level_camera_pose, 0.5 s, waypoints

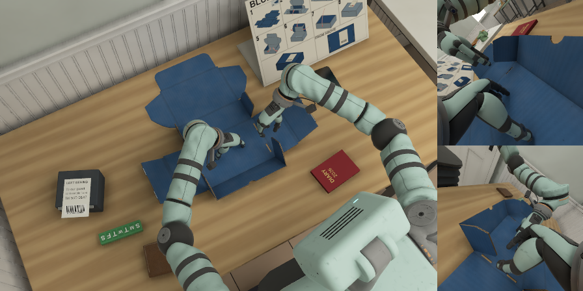R 130 1245 596, 8 99 -15, -90 0 -44, 16, tips 13 19 105, 13 59 105, 6 36 61. L 14 1308 561, -3 100 -2, -89 -4 -45, 52, tips 13 5 105, 13 -83 105, 5 -37 63. Base. Camera 1323, -2 91 41, 100 2 0
R532811399508599485410500456016t500500500i500500500m500500500 L503827390497600498411496455052t500500500i500500500m500500500 B500500500

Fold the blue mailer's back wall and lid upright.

R522799417492599515411500455016m500500501 L503829390494600497411493455048i503508502 B500500501
